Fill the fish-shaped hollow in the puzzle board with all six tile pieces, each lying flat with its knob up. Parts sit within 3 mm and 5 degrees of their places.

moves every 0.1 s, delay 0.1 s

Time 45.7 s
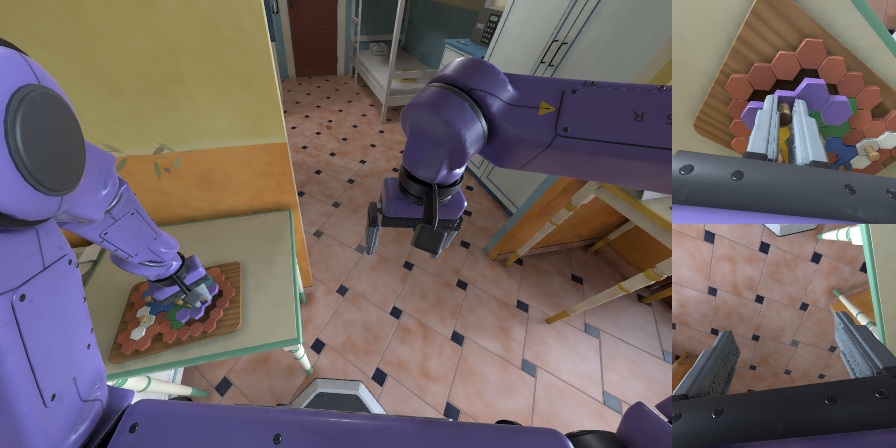C549 R526578304500600500400500504094e602524268 L415637304500600500425500434015e450512274

hold
hold
hold
L500506500
L500513500
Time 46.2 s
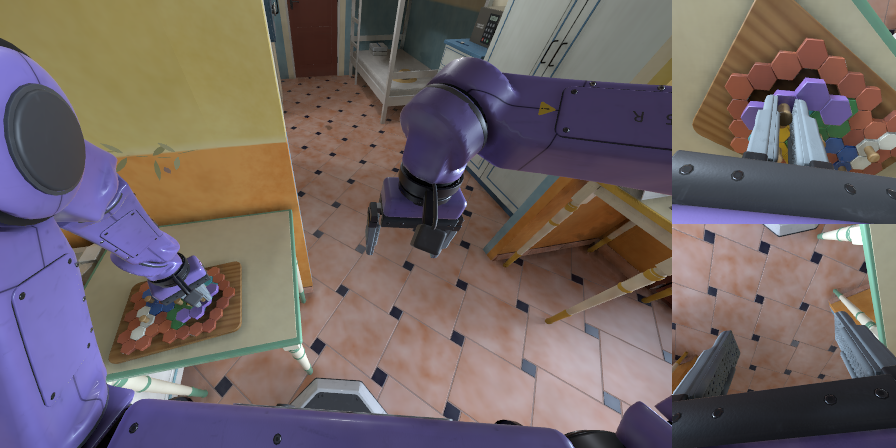C549 R525578304500600500400500504094e602524268 L415638304500600500425500434015e450512275

L500518500
L500519500
L500516500
L501513499
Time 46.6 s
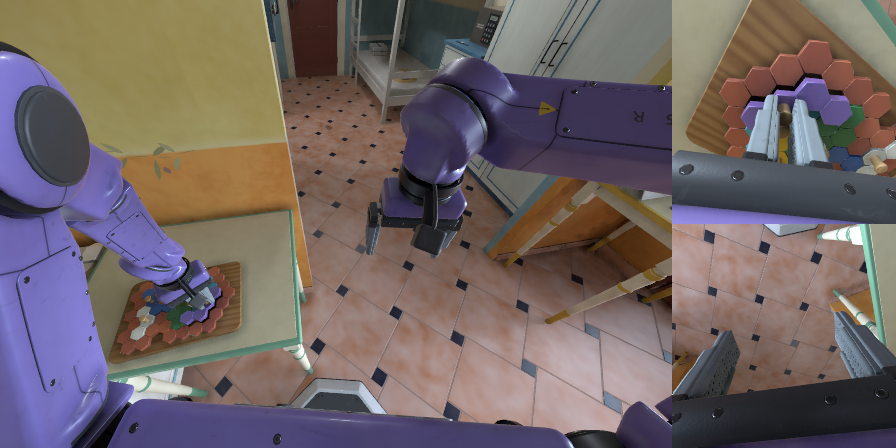C549 R526578304500600500400500504094e602524268 L415643304500600500425500434015e446514278

L500509500
L500508500
hold
hold
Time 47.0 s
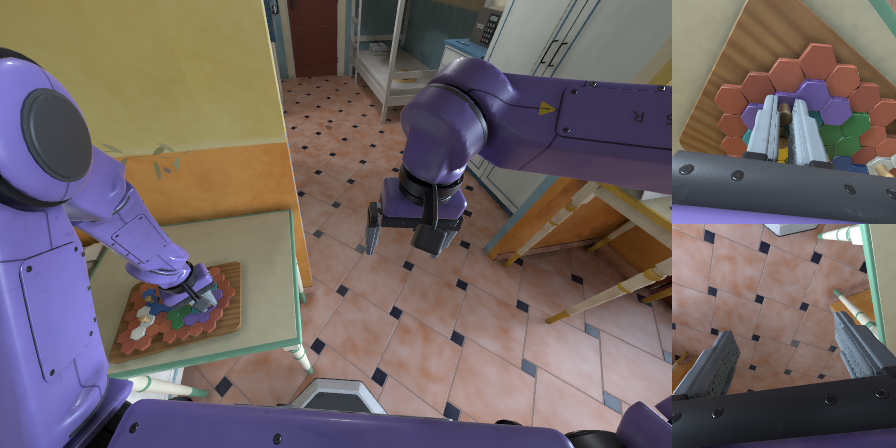C549 R525578304500600500400500504094e602524268 L415646304500600500425500434015e443515281

hold
hold
L500500500500500500514
L500497500500500500508
L500486500
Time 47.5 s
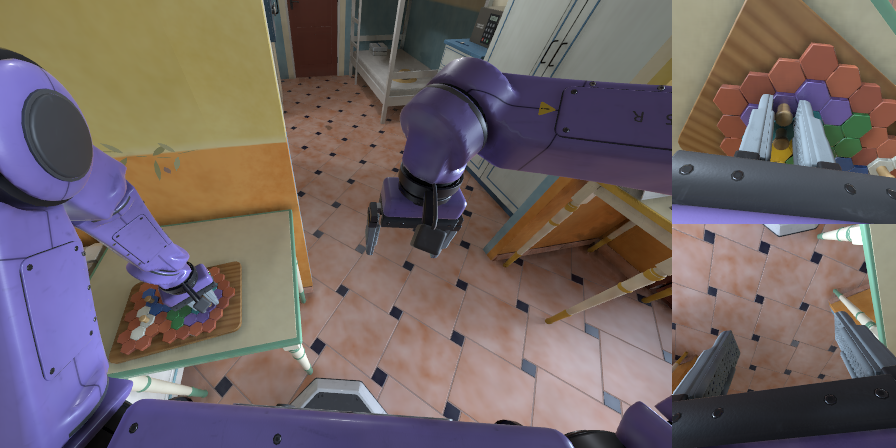C549 R525578304500600500400500504094e602524268 L415647304500600500425500434025e443516281

L500474500500500500510
L496465500e525487475
L491461499500500500529e523488474
L481456500e518489473
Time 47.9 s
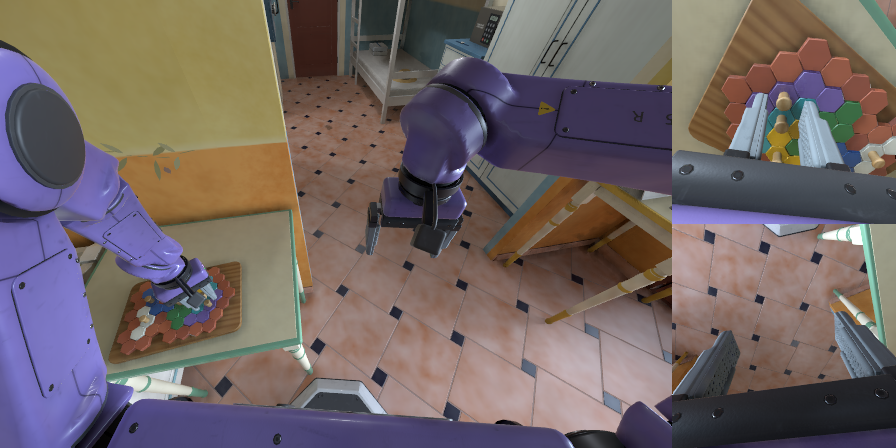C549 R525578304500600500400500504094e601524268 L414639304500600500425500434047e447513277

L472450501500500500515e513489473
L466442502
L464438501
L469444501
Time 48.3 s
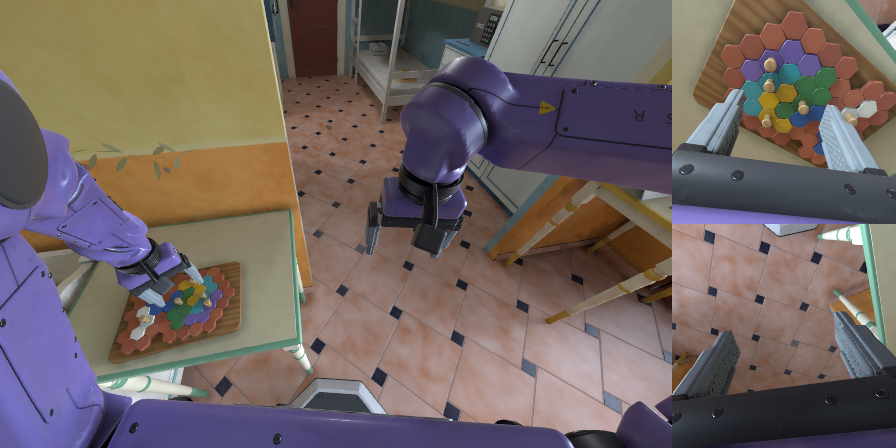C549 R526578304500600500400500504094e602524268 L406623304500600501425500434075e452509268

L476456500
L485473500499500500500
hold
hold
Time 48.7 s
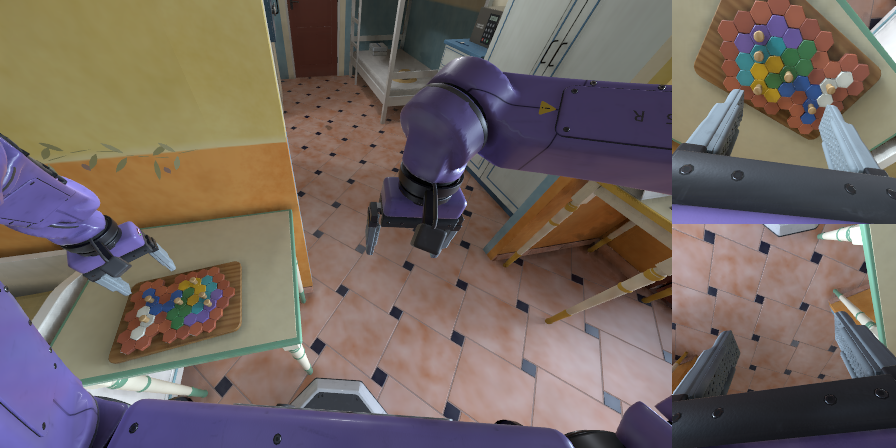C549 R525578304500600500400500504094e601524268 L398609304500600500425500434075e453507262

hold
hold
hold
hold
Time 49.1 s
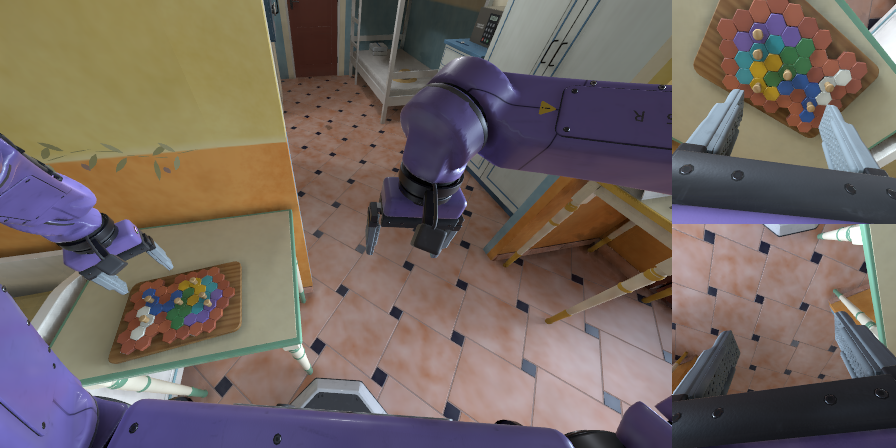C549 R525578304500600500400500504094e602524268 L398609304500600500425500434075e453506261

hold
hold
hold
hold
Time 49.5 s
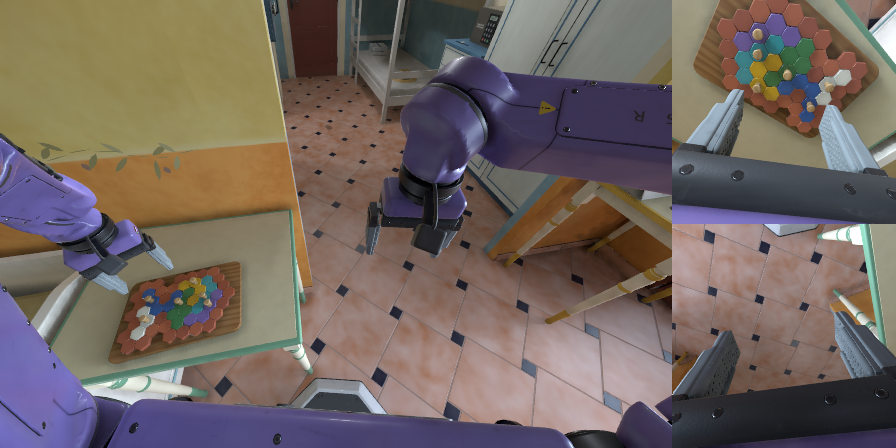C549 R525578304500600500400500504094e602524268 L398609304500600500425500434075e453506261

done
